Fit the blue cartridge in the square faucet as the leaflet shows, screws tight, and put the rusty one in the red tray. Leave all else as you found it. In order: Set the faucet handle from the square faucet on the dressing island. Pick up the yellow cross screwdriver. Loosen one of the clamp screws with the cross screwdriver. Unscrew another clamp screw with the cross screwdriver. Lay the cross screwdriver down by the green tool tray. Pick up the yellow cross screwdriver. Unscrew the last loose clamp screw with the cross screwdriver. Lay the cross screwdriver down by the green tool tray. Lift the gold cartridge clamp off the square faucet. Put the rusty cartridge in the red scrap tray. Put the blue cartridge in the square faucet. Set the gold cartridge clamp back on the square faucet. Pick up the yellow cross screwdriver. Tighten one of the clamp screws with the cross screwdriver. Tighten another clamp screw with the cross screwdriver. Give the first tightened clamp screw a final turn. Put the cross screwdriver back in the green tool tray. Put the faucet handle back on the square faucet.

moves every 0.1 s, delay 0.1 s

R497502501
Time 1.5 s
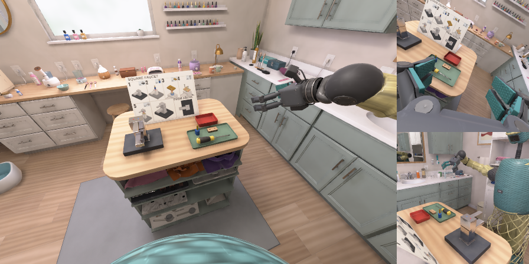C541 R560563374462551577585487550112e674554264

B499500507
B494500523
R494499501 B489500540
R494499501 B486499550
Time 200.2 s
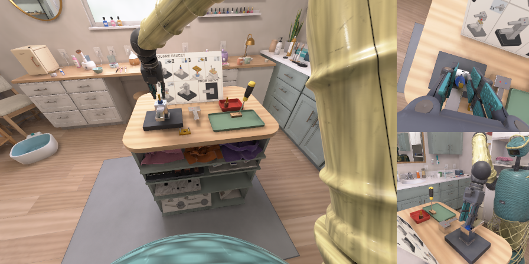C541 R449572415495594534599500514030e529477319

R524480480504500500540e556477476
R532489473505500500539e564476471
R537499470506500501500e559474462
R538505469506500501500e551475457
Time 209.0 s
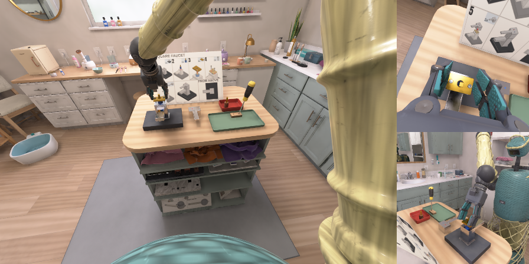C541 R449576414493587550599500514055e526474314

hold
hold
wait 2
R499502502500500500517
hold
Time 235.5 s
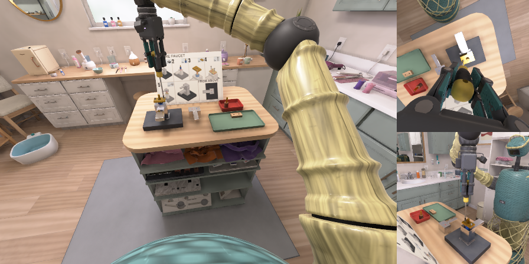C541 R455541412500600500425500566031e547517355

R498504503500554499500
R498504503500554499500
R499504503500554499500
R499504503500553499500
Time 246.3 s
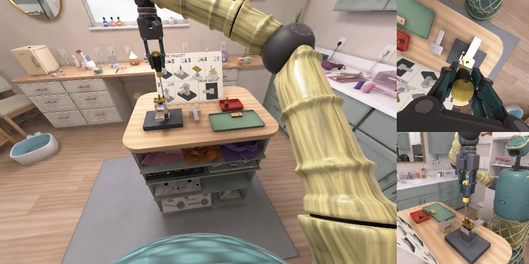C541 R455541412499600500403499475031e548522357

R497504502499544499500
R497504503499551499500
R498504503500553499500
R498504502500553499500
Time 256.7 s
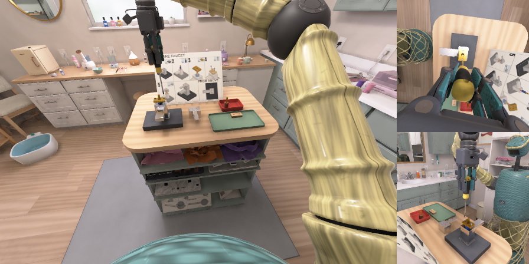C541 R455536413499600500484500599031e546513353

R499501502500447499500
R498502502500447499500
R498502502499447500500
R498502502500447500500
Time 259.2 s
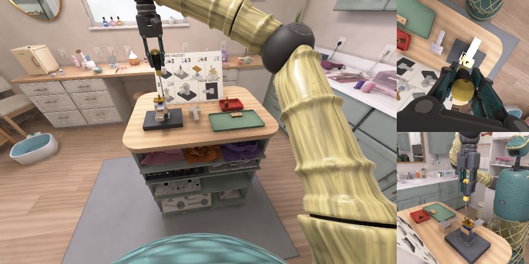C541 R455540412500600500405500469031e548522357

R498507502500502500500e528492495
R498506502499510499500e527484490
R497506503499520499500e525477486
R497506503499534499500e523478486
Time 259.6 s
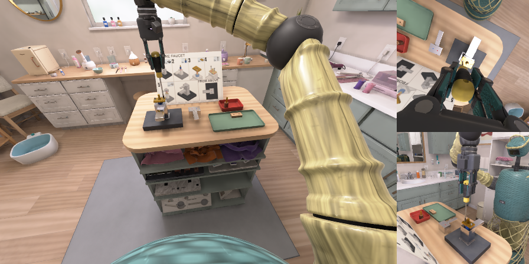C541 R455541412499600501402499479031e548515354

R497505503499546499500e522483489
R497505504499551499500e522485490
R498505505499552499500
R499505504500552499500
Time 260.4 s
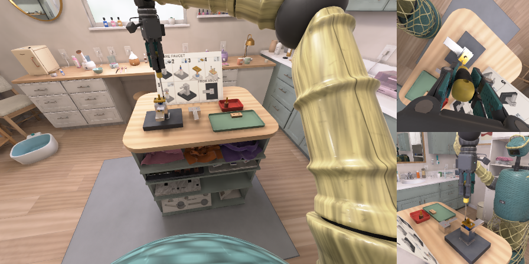C541 R454541413499600500457499590031e546504347

R499505503499547499500
R499505503499547499500e522488490
R498505503499550498500e520487489
R498505502500552498500
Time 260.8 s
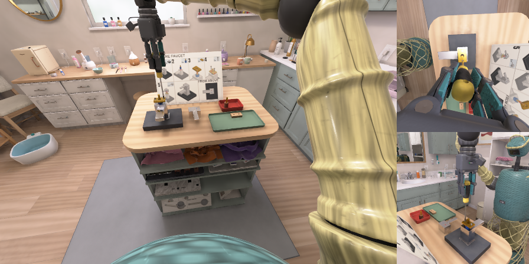C541 R455541413499600500537501593031e543498342

R499505502500551498500
R499505502500537499500
R499505503499517499500
hold
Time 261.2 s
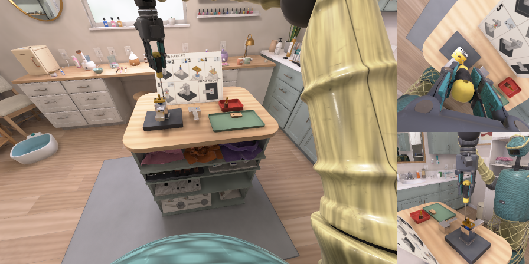C541 R455541413499600501584501555031e541493339

hold
R499497503
R498490502500498499500
R495488497500492499500
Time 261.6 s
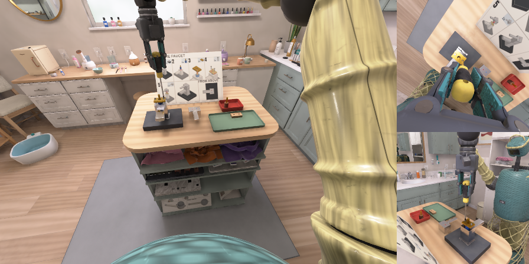C541 R455540413499600500584501554031e540493338

R490492490500485499500
R485496490500481500500
R482500495500480500500
R482502503500480500500
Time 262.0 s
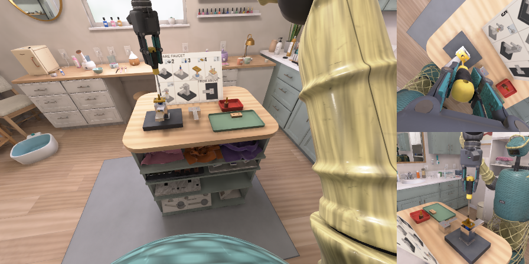C541 R451536409500600500570500572031e538494339

R483502510500478500500
R488502509500467500500
R494503505500455500500
R498501502500449501500e532508508
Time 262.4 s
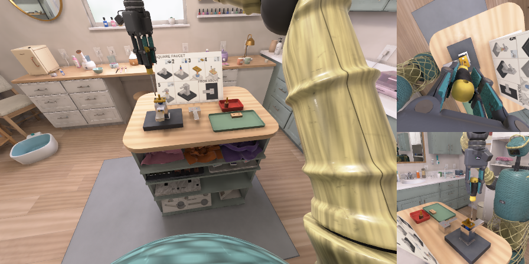C541 R445537411500600500533500594031e535500343

R498501502500448500500
R497501502500448500500
R495502502499448500500
R497502502499447500500
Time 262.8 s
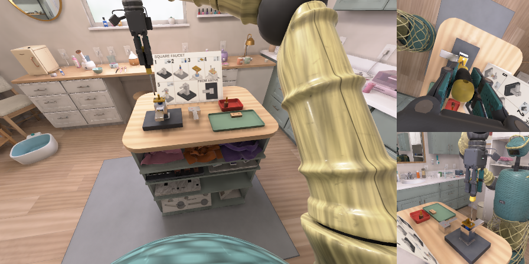C541 R445536411500600500457500590031e535505347

R498502502500447500500
R499502502500448500500
R498502502500448500500
R498502502500447500500
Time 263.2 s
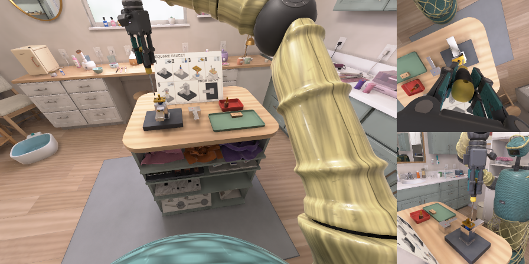C541 R444536411500600500406500533031e536511351

R498502502500450500500
R498501502500460500500
R498502502500472500500
R498502502500486500500
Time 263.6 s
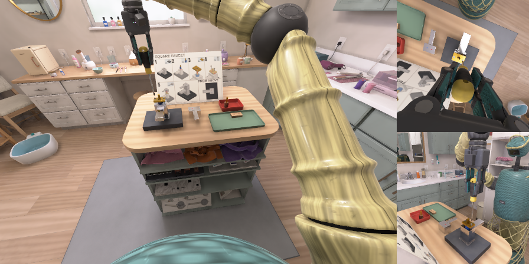C541 R444536410500600500404500473031e537514353

hold
R499501502500499500500
hold
hold
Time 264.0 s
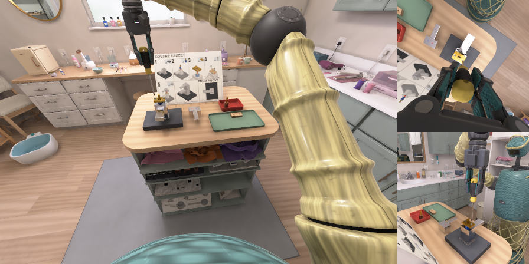C541 R444536410500600500408500460031e537515354

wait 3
R498505503e528497500
R497508503
R497510502
R498510502
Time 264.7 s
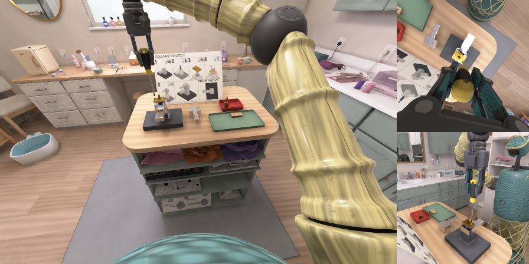C541 R444538411500600500408500461031e537515354

R499509502
R499507502499502500500
R498505502499514500500
R497506503499528499500e526491496
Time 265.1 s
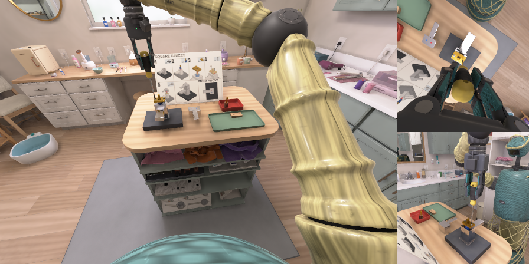C541 R444540411499600501407500464031e538516354

R497506503499540499500e525484492
R497506503499549499500e525482490
R497506503499553499500
R498506504499554499500
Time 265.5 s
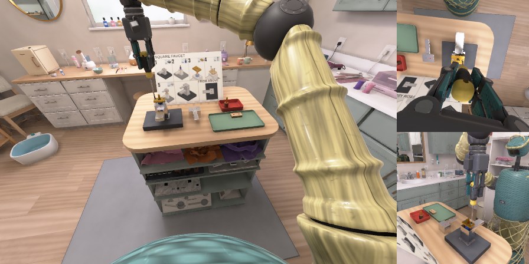C541 R444540411500600500403500525031e537509350

R498506504500554499500
R498506504500553499500
R498506504500554499500
R499506504500555499500
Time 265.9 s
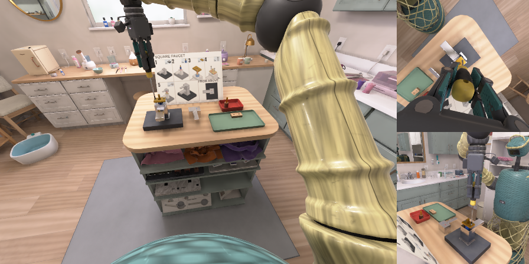C541 R444540411499600500450500587031e535504347

R499506504500556499500
R499506503500556499500e521478485
R499506503500557498500
R499506503500556498500
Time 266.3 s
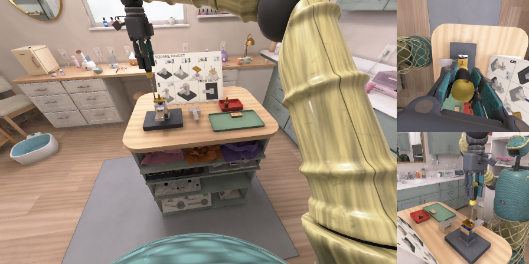C541 R444540412498600500530501595031e533498341

R499506503500557498500
R499506503500556498500
R500506502500556498500e515478482
R500506502500556498500e513477480
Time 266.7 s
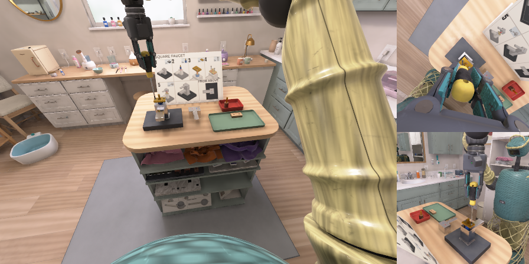C541 R445540412499600500591501541031e530492336

R499506502499556498500e510477480
R499506502499556498500
R498506501499557497500
R498506501499556497500
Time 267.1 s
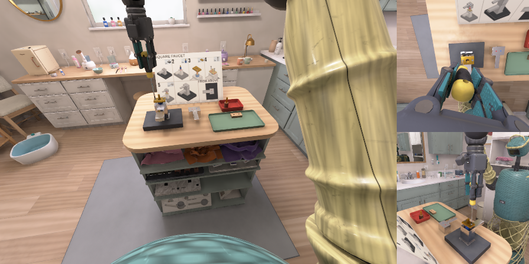C541 R445540412498600500592502460031e524486328

R499506501499556498500
R499506502499555498500e501481477
R499506502499540498500
R498506502499518498500
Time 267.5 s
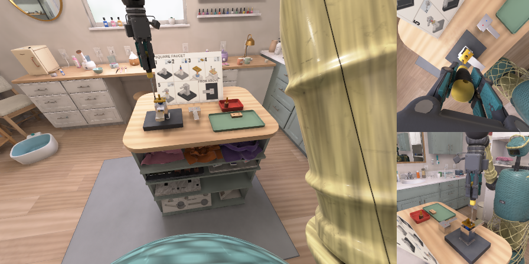C541 R445540411498600500536501407031e517481321

hold
hold
R499501502e525492499
R499497502500496498500e530495503
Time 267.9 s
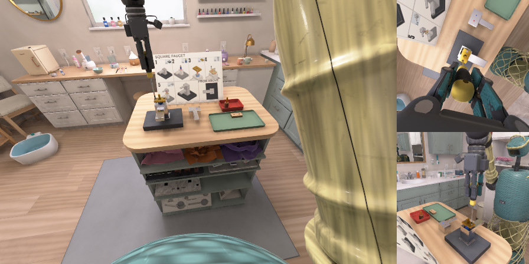C541 R445540411498600500528501404031e517481321

R498496502500477498500e549506521
R498498502500456499500e565522540
R500501505499447501500e562525538
R501502506499445501500e549518525
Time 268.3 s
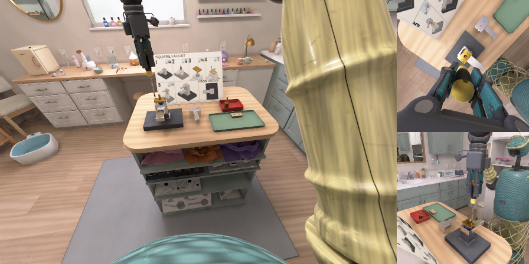C541 R445539411501600501566500425031e529491335

R498501503500444501500
R495501500500445500500
R494502501500449500500
R496502503500452500500e533507508
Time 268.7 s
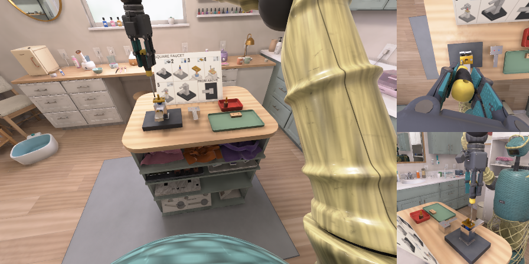C541 R444539411500600500600500498031e532498341

R500501504500451500500e532504505
R501502503499448500500e532506507
R499503503499446500500
R497503503500445500500
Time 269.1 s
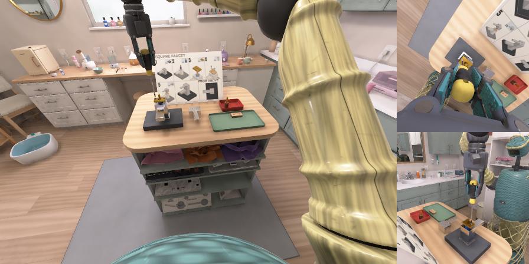C541 R445539412500600500581500559031e534501344

R497502502500446500500
R497500501500446501500
R497501501499446500500
R497502501500447500500
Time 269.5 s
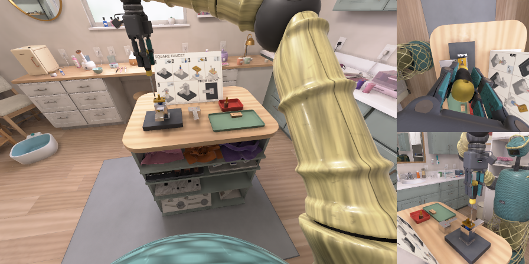C541 R444539412499600501502499600031e536508349

R497503501500447500500
R498502501500448500500
R498502501500448500500
R499502501500447500500
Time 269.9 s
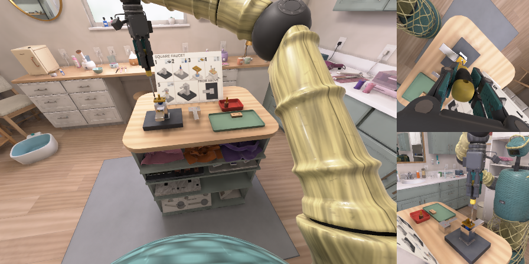C541 R444539411500600500438499578031e536513352

R499502501500446500500
R499501501500447500500e528514509
R499502502500450499500
R499502502500458499500
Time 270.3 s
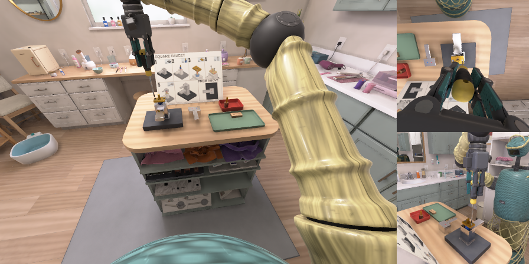C541 R444539411499600500400499500031e537519356

R499503501500468500500
R498507501500483500500
R498510502500497500500
R498507503499513500500
